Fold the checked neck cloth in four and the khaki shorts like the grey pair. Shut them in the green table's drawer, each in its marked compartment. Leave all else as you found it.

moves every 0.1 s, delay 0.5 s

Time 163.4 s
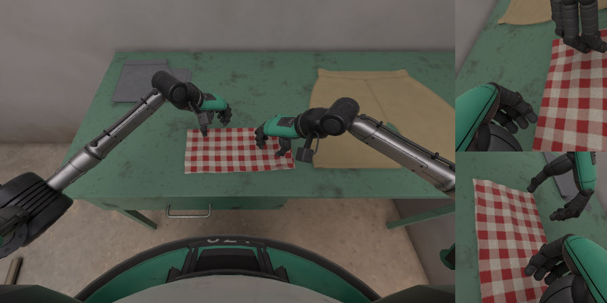C559 R531625326501600500416501555036t515522624i521572625m504574625r487576622l472578609e612574255 L493625349499600499420499441057t515497625i521425626m504425625r488424622l472422610e416586273 E500556

R479509497500483501500 L517509505500517500500t500498500i500498500m500499500
R481510497500483501500 L516510504501517500500t499501500i500496500
R484511498500484500500 L513512503501517500500
R488512499500485500500 L510512502500515499500
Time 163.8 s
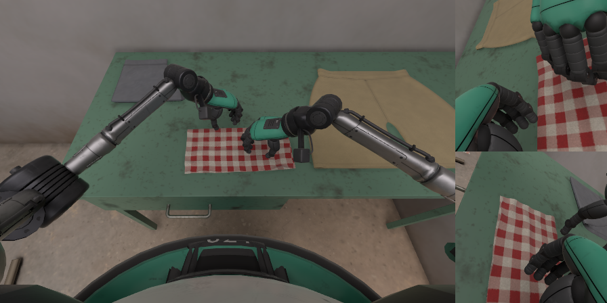C559 R522626324500600500406500533041t515519625i521575626m504575626r487576622l472578609e607577260 L500626352500600500408500462045t515485625i521425626m504425625r488424622l472422610e423584280 E500556

R492514500500490500500 L507513501500510499500
R496514500 L504514500
R498512499 L502512499
R499510499 L501510499
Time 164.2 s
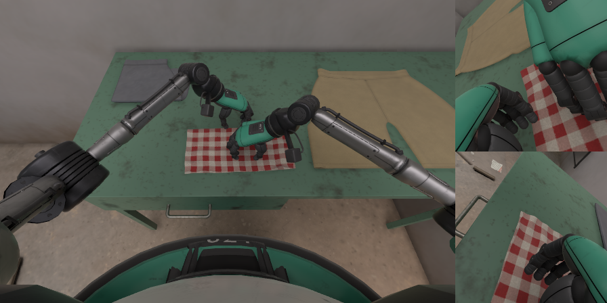C559 R515629323500600500401500512042t515518625i521575626m504575626r487576622l472578609e601581266 L506629353500600500402500482042t515482625i521425625m504425625r488424622l472422610e432582286 E500556

R499506500
L500502500
hold
hold
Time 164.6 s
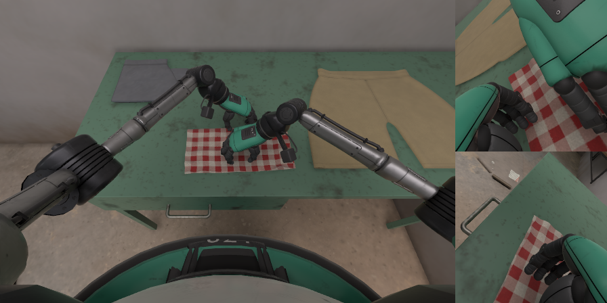C559 R511636323500600500400500498042t515518625i521575626m504575626r487576622l472578609e596583269 L510636354501600500400501497042t515482624i521425625m504425625r488424622l472422610e438580288 E500556

R500502500 L500503500
R500505500 L500506500
R499508500 L500508500
R499508500 L501508500
R499508499 L501507499
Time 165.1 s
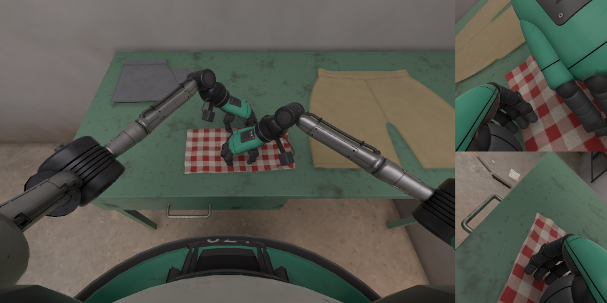C559 R510638323500600500400500498042t515518625i521575626m504575626r487576622l472578609e595583269 L510638354501600500400501497042t515482624i521425625m504425625r488424622l472422610e439581288 E500556

R500507499 L500506499
L499504500
hold
Ri501501500
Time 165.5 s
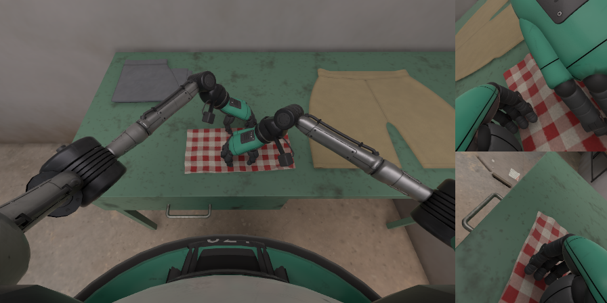C559 R510640323500600500400500498042t515518625i521575626m504575626r487576622l472578609e594584269 L510640354501600500400501497042t515482624i521425625m504425625r488424622l472422610e440581288 E500556

hold
Rt501504500i501497500m500497500r500497500l500497500 Lt500497500i500502500m500503500r500503500l500501500
Rt500509500i500491500m500491500r500491500l500491500 L499503500500500501500t500492500i500508500m500508500r500508500l500507500
Rt500504500i500497500m500497500r500493500l500493500 Lt500491500i500509500m500509500r500508500
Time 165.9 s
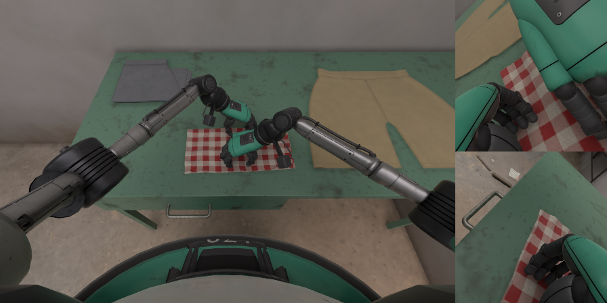C559 R510642323499600500400499498042t515518625i521574626m504575626r487576622l472578609e594584269 L510642354501600500400501497042t515482624i521425625m504425625r488424622l472422610e441581288 E500556

Rt501509498i500496499m500498499r500493500l501494500 Lt501493499i500503499m500501499r500505500l500506500
Rt501515496i500493498m500496498r500494500l501495500 Lt501487497i500506499m500502499r500505500l500506500
Rt502518496i499490498 Lt502483496i500508498m500503499l500506500
Rt501512497m500496499 L499503500
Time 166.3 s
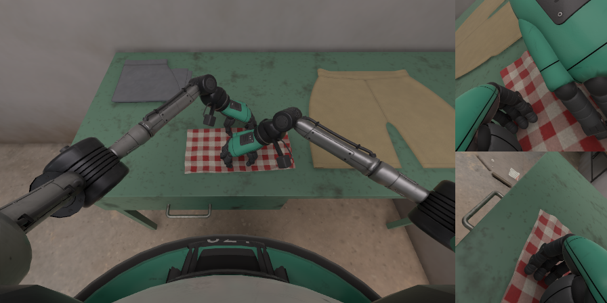C559 R510641323499600500400499498041t515518625i521574626m504575626r487576622l472577609e594584269 L510642354500600500400500497042t515482624i521425625m504425625r488425622l472422610e441581288 E500556

Rt501507498i500495499m500497500r500498500l500498500 Li500505499m500503500r500502500
Rt500504499i500497500m500497500r500497500l500497500 Lt500495499i500504500m500503500r500503500l500502500
Ri500497500m500497500 Lt500496499i500504500m500503500r500503500l500503500
Rt500504499i500497500m500497500l500497500 Lt500495499i500505499m500503500r500503500
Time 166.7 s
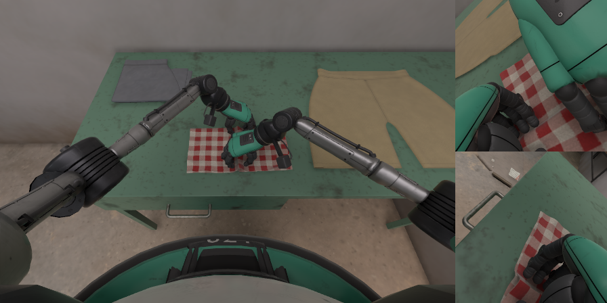C559 R510642323500600500400500498028t515526624i521569625m504570625r487567622l472569609e594585269 L510642354500600500400500497027t515473624i521432625m504431625r488433622l472429610e441581288 E500556

Rt500504499i500497499m500497500r500498500l500497500 Lt500496499m500503500r500503500l500503500
Rt500503500i500498500 Lt499499500i500503499r500503500l500503500
Rt500501500r500498500l500498500 Lt499502501i500501500m500501500
Rt500500501m500500501r500498500 Lt499504502m500500501
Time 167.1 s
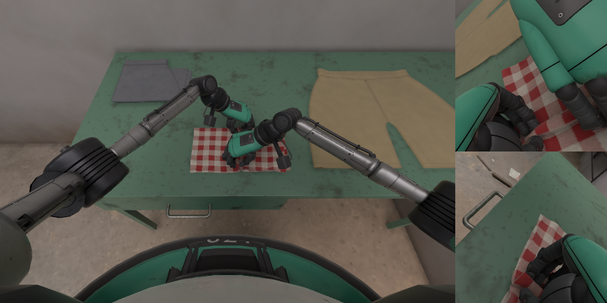C559 R510642323499600500400499498007t516540620i521559623m504564624r487562622l473565609e594585269 L510642354500600500400500497007t517459621i521439624m504436624r488437622l472435610e441581288 E500556

Rt500499501i500499500m500500501r500498500l500498500 Lt499504502i500500501r500501500
Rt500497502i500501501 Lt499504502l500501500
Rt500496501r500498500 Lr500502500l500502500
Rt500496501l500499500 Lt499503501
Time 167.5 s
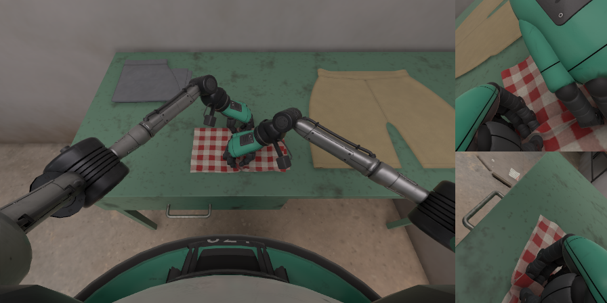C559 R510642323499600500400499498004t516541621i521558623m504561624r487560622l473561609e594585269 L510642354500600500400500497004t517459621i521440624m504439624r488441622l472439610e441581288 E500556

Rr500498500l500499500 Lr500502500l500502500
Rl500499500
Rt500497501
Lt500503501
Ri500502501m500500501
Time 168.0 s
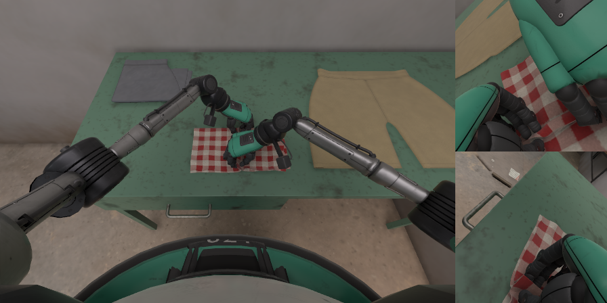C559 R510642323499600500400499498006t515538623i521558624m504561624r487557622l473559609e594585269 L510642354500600500400500497007t516462623i521441625m504440625r488443622l472441610e441581288 E500556

Rt500499501i500501501 Lt500502500
Rt501505499i500498500m500498500 Lt500496499i500503500m500502500
Rt501513496i500494498m500496498l500499500 Lt501488496i500507498m500504499
Rt502518493i500491497m500494498r500499500 Lt501483493i499509497m500505498
Rl500499500 Lt501485494i499509497m500505498r500501500l501501500
Rl500499500 Lm500504499
Ri499491497r500499500l500499500
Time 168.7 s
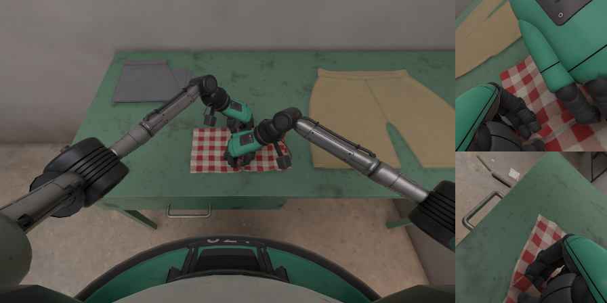C559 R510642323499600500400499498008t515536623i520558625m504560625r487555622l472558609e594585269 L510642354500600500400500497008t516463623i521441625m504440625r488445622l472443610e441581288 E500556

Rt502515494m500496498l500499500 Lt501486494m500504499r500501500
Rl500499500 Lt501485494l500501500
Ri500490497r500499499 Li500509497
hold
Rt502516494i500490496 Lr500501500
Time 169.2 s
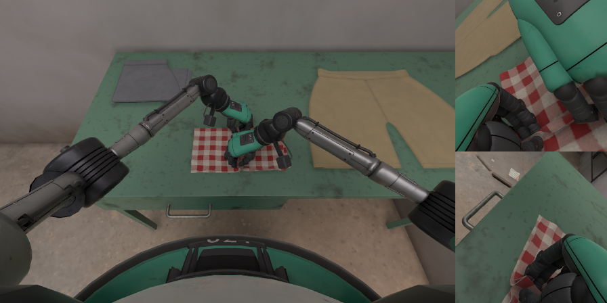C559 R510642323499600500400499498001t516540622i521556625m504557624r487554622l472556609e594585269 L510642354500600500400500497000t516459622i520444624m504443624r488446622l473444610e441581288 E500556

Rm501496499r500499500l500499500 Lm500504498
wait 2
R500500499 L499500501
R500497499 L499496501
R501491500m500496499 L499490501
R501486500r500499500 L500484500l500501500
R500481499t502516494 L500480500
R499478499i499490496m500495498 L500478499
R500477500l500499500 L500477500
